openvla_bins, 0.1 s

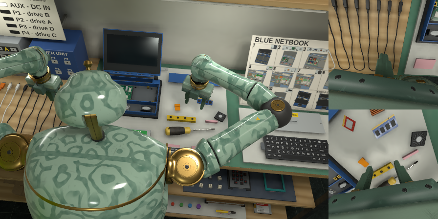R 123 -25 1170, -4 59 81, 90 37 -22, 54. L -427 -46 1109, -2 55 83, 97 22 -12, 0. Base. Camera 1842, 3 -60 -80

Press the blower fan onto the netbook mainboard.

150 129 128 128 133 134 125 128 128 128 128 128 128 0 128 128 128
